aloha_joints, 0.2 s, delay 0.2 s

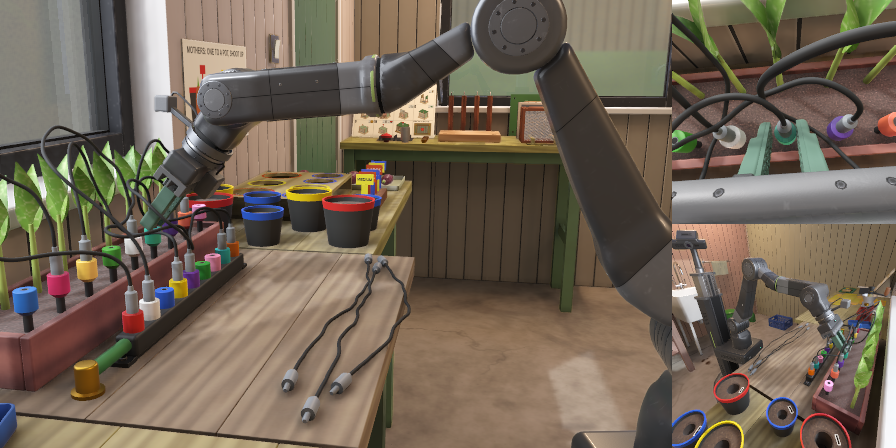R joints 14 41 54 0 46 -1, 762 -238 110, 61 -14 -78, -22 -98 1, 24. Torso joints 227. Base. Camera 522 716 314, -2 -98 -22, -100 3 0
[0.240, 0.712, 0.942, 0.007, 0.810, -0.022, 0.21, 0.227, 0.000, 0.000, 0.000]

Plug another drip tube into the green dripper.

[0.243, 0.612, 0.988, 0.014, 0.851, -0.026, 0.21, 0.227, 0.000, 0.000, 0.000]
